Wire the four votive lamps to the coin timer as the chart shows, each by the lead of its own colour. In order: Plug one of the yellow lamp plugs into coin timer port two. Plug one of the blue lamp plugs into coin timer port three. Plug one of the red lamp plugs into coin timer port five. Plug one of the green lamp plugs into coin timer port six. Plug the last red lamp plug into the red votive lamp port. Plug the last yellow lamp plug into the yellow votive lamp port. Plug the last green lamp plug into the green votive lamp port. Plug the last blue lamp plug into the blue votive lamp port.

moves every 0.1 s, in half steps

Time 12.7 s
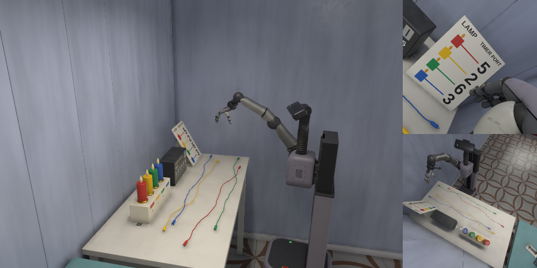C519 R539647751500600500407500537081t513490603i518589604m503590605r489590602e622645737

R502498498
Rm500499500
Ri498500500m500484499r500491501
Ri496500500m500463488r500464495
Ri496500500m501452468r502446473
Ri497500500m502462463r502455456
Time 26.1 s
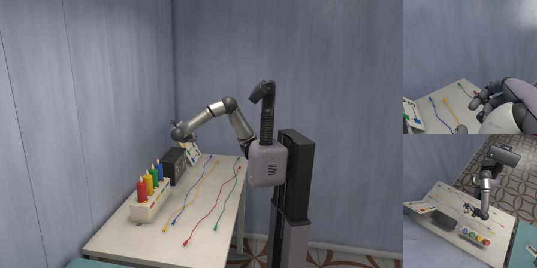C519 R481643651471554579594500534014t514521590i515558591m505537563r491533556e535589623

hold
hold
hold
hold
hold
hold
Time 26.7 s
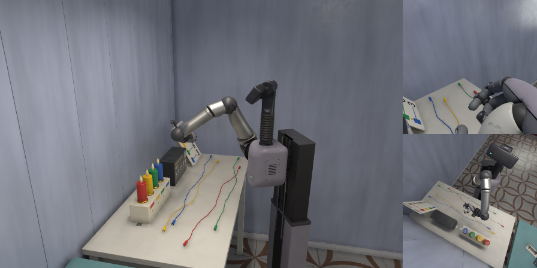C519 R481643651471554579594500534014t514521590i515558591m505537563r491533556e535589623

hold
R511514521496504500500
R522532547493510499500
R537556580488516499500
R546570602485520501500
R552580615482522500500
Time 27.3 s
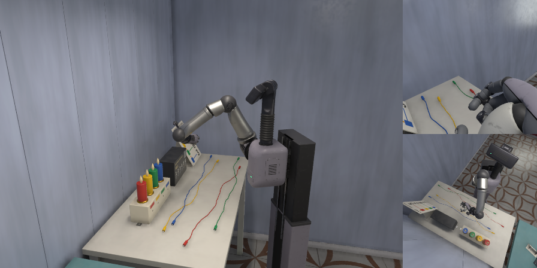C519 R486650661477559578596501527014t514521590i515558591m505537563r491533556e535588629

R556584622480524501500
R557588624480524501500
R557588624480524501500
R557588624481524498500
R557586624481524498500
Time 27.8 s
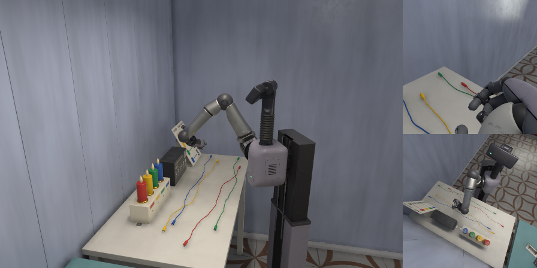C519 R497668686489569572599505511014t514521590i515558591m505537563r491533556e532590647

R557588624481524498500
R558586626480524501500
R558586626480524501500
R558586626480526501500
R558586626482524500500e494564593
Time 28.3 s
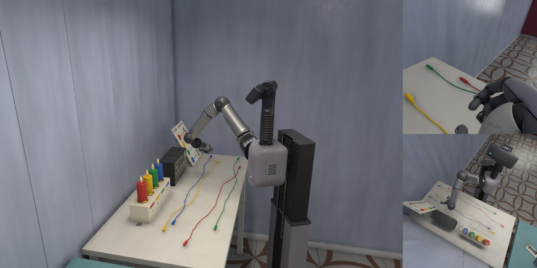C519 R508686712501578562600505493014t514521590i515558591m505537563r491533556e530598667

R558588626482524500500
R558586626482524500500
R558586626482524500500
R556584622482524500500
R552580615484522499500
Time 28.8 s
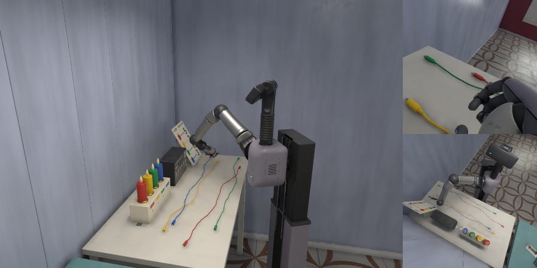C519 R520705737511586550597502475014t514521590i515558591m505537563r491533556e531615686

R545566596487518500500
R537550576489514501500
R524530546494508501500
hold
hold
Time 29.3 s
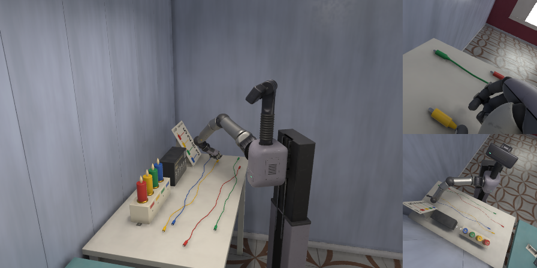C519 R527715751515589542594500466014t514521590i515558591m505537563r491533556e535630696

hold
R499498498
hold
R503508505500502500500
R512522519500504500500
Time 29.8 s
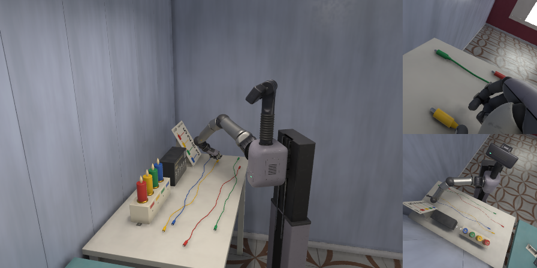C519 R527716752516589542594500465014t514521590i515558591m505537563r491533556e535631696

R515532526500506500500
R516532523
R512526514
R507520505
R503518501
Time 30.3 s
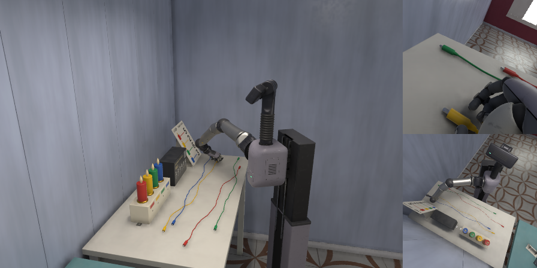C519 R529722756517589542593500463014t514521590i515558591m505537563r491533556e536638699

R502518499
R502516499
hold
hold
hold
hold
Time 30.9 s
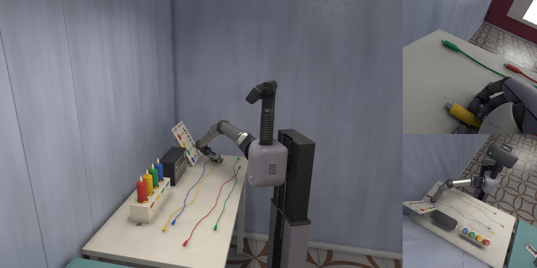C519 R529724756517589542593500463014t514521590i515558591m505537563r491533556e536641699

hold
R501500497
R501502497
hold
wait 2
R501500497t500504500i500496500
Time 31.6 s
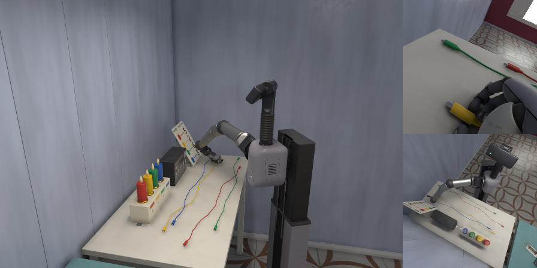C519 R529725756517589542593500463014t514521590i515558591m505537563r491533556e536641699

hold
Ri500496500
R501500497t500503500i500496500
Ri500496500
Rt500502500i501496500
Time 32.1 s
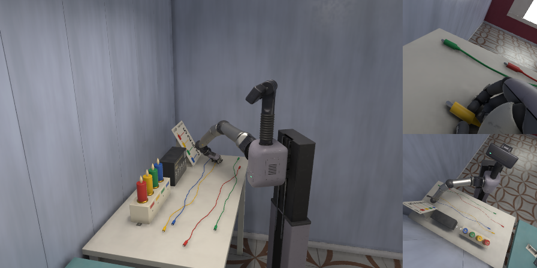C519 R529725756516589542593500463006t515525590i515552591m505537562r491533556e536641699

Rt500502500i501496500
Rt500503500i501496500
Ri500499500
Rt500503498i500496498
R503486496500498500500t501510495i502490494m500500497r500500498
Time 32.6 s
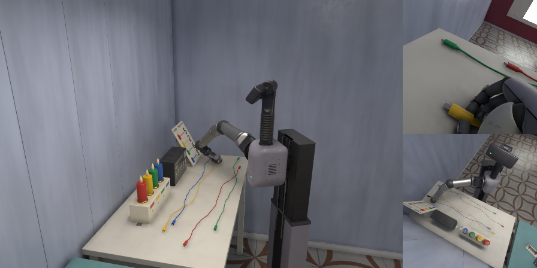C519 R529725756516589542593500463004t515527590i516550592m505537562r491533556e536641699

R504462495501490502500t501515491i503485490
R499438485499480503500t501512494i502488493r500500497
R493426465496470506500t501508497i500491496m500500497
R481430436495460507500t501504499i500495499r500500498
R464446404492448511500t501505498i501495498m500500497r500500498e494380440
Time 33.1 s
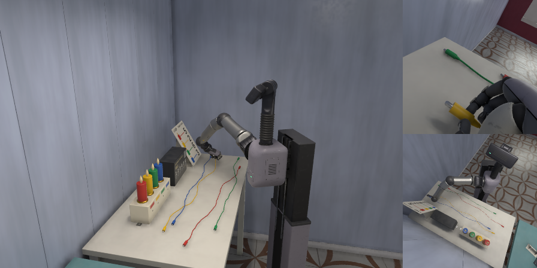C519 R528715752508590542597502477002t515528590i515548591m505537558r491533552e536626695

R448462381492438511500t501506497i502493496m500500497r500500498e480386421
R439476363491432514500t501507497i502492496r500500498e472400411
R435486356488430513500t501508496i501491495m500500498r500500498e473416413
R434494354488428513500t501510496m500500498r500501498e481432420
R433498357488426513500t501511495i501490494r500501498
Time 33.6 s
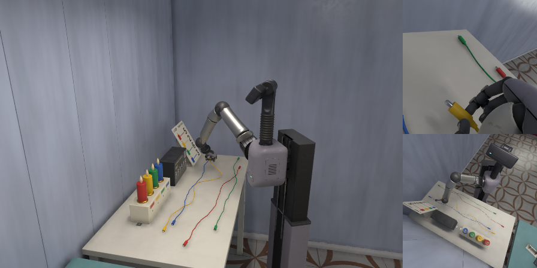C519 R515710726482592535597511522002t515528590i515548591m505537555r491534549e532606679

R431500358489426514500m500501498
R431500356489426514500t501510495r500501499
R429500357489428514500
R429500357489428514500
R428500359488428513500r500501499
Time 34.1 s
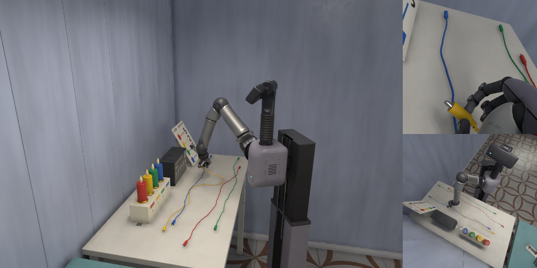C519 R499710697460591514572522565002t515528590i518548592m505538553r491535548e528598664

R428502368488428513500
R427508384488428513500
R431514414490436512500t501508496i499491495
R437520451492448511500t502509496i500490494
R451520480493464508500
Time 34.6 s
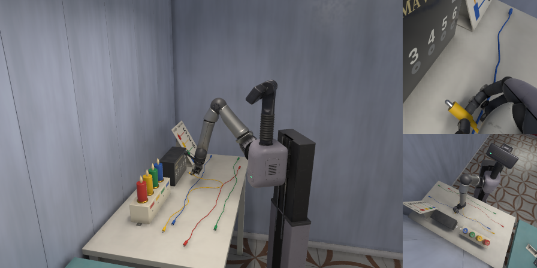C519 R486712676453587489537531588002t515528590i517548592m505538553r491536547e525598657

R471514497
R488506499497490504500t502506497i495494496
Rt503504498i494496498
hold
Ri498496498
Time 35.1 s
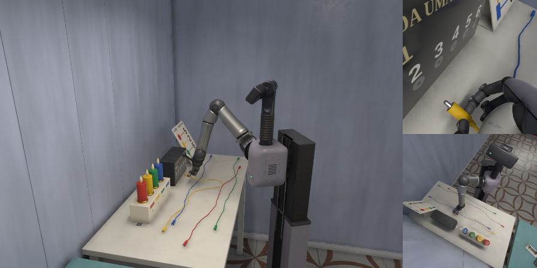C519 R481714675452585480524534591003t516527591i517548592m505538553r491536547e524600661

hold
hold
hold
R493498504494498492500
R484498508486494487500e484498461
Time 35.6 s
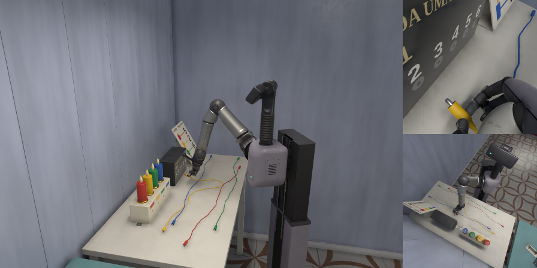C519 R481714675453586480524535591003t517527590i516548592m505538553r491536547e524600660

R472498512482490482500
R465498511477488482500e515514555
R467498510477486482500e536528610
R473500509477488482500e543540624
R480500506480488483500e536542601
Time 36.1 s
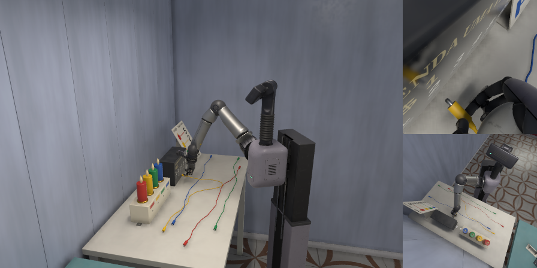C519 R475714677465587465523544587003t517527590i516548592m505538553r491536547e526603670

R483500502
R484498499492494493500
R485498501496498497500
R486498503
R488500504
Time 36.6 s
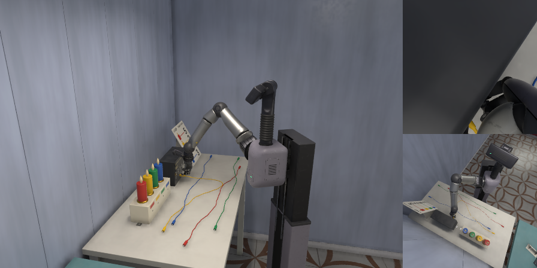C519 R472714678471586458522548585003t517527590i516548592m505538553r491536547e529608678

R487498502
Rt501506497i501495497
Rt501507497i501493496
Rt501509496i501492495
Rt501510495i501491494
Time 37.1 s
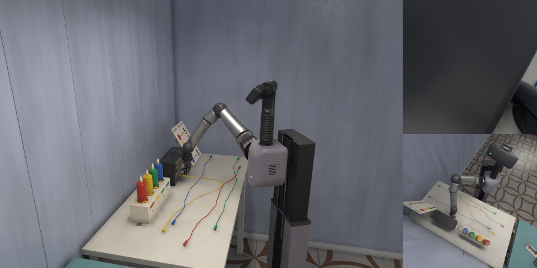C519 R471714678471586458523549584003t516528590i516548592m505538553r491536547e528609679

Rt501511495i502490494
Rt501512494
hold
hold
R497498499505502504500
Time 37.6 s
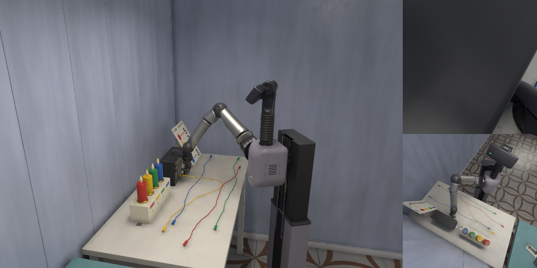C519 R471714678471586458522549584002t515528590i515548592m505538553r491536547e528609679

R497498499509506509500
R499498498516508514500
R498496496521510519500
R499496498523512522500
R499496498523512522500e439478347
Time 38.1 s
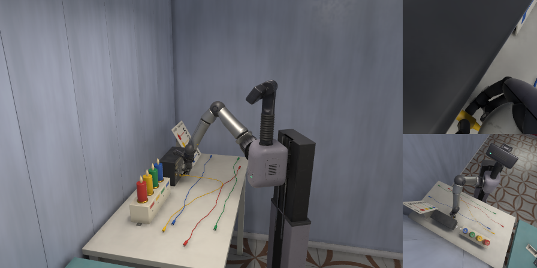C519 R471714679461587469523542588002t515528590i515548592m505538553r491536547e523604666

R500498500519510519500e432500319
R500498496514508515500
hold
hold
hold
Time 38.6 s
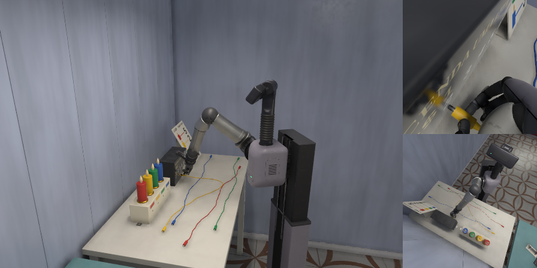C519 R470714679452585479524536590002t515528590i515548592m505538553r491536547e513606635

Rt502509496i502491494
Rt502510495i502489493
Rt502511495
hold
Rt502511494
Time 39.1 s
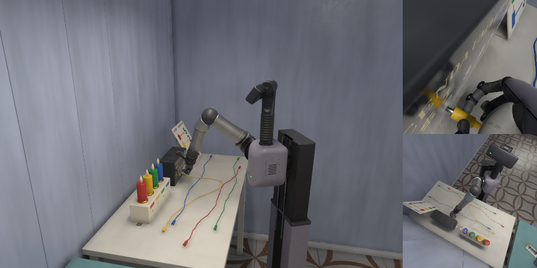C519 R470714679452585479524536590002t515528591i520548592m505538553r491536547e512607635

R500498496t504518489i500483487
Rt504521486i500481484
R498498496t504523485i501479483
R496500500t504521487i503481486
R492500502t504523485i504479484
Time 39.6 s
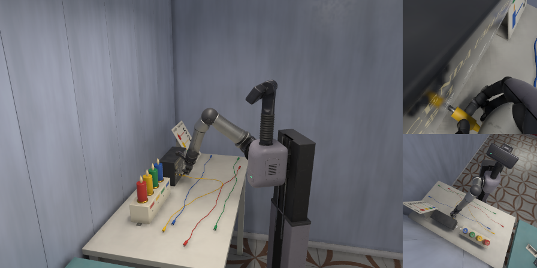C519 R470714679452585479524536590002t515528591i516548592m505538553r491536547e512606635

R489500501
R489498501
hold
hold
R494500501
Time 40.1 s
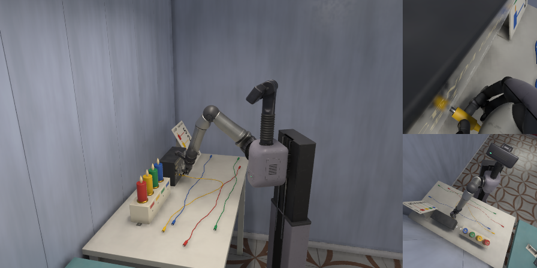C519 R469714679452585479524536590002t514528591i516548592m505538553r491536547e514605642

hold
hold
R492498502
R492496502500502500500
R487496502500504500500
R485496501499506498500
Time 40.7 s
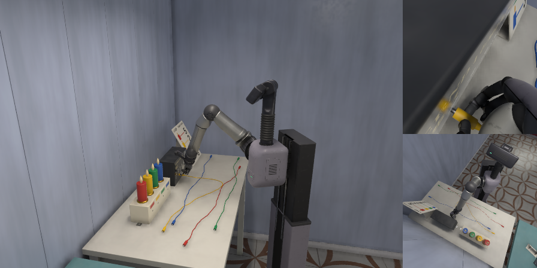C519 R469713679452585480525536590001t513529590i516548592m505538553r491536547e515604645

R485498501499506498500
R484496499499506498500
R481498498
R479498499
R478498500
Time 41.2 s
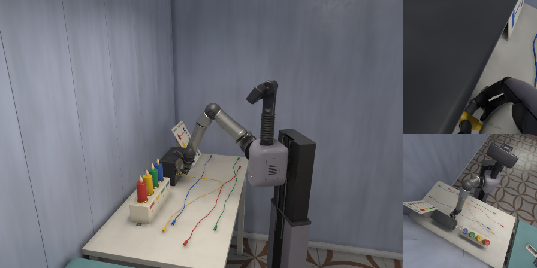C519 R467713679452586481528536589001t513529590i515548593m505538553r491536547e516604651

R479498499
R479498498t507522486i505479483
R479498498
R479498498t505521486
hold
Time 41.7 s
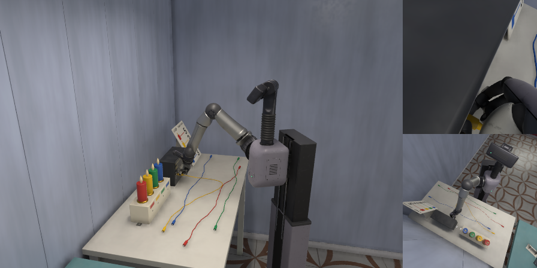C519 R467713679452586481529535589001t512529590i515548593m505538553r491536547e517604652

R479498498
hold
hold
R490498498t505516491i504483488
R500496500500500500500t502506498i502493497
R502496499t500499500i500501500
